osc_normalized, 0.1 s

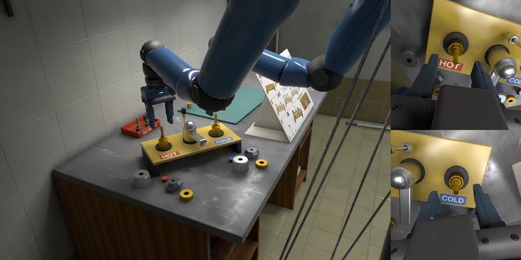R 552 -56 155, 11 1 -99, 7 -100 0, 52. L 605 135 153, 0 0 -100, -17 -99 0, 53. Base. Camera -223 632 601, 71 -54 -45, -63 -78 -5

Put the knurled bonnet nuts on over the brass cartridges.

[-0.069, -0.008, 0.020, 0.005, 0.007, 0.041, -0.11, -0.052, 0.017, 0.022, 0.000, -0.003, 0.064, -0.12, 0.000, 0.000, 0.000]
